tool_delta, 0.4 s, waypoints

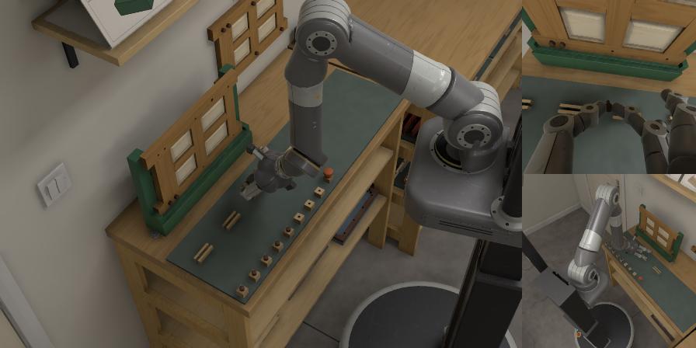R -100 1406 1221, -55 74 38, 51 -6 86, 7, tips 0 -17 175, 30 95 176, 0 14 177, -30 96 176. Base. Camera 1505, -4 75 66, 100 5 0

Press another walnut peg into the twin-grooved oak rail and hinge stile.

R535499557488552495493t500509497i500501500m500485494r500500499 B500500500
